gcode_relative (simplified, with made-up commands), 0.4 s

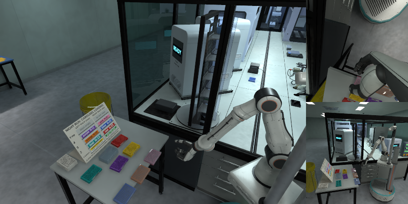R 525 342 108, 91 35 -24, -23 -5 -97, 50, tips 22 31 177, 33 102 178, 9 102 178, -14 57 94, -30 56 85. Base. Camera -278 897 1094, 77 -35 -53, -42 -91 -1

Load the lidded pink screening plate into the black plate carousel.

G91 G1 X1.8 Y81.8 Z-31.7 A1.0 B-9.7 C-5.8 S49.4
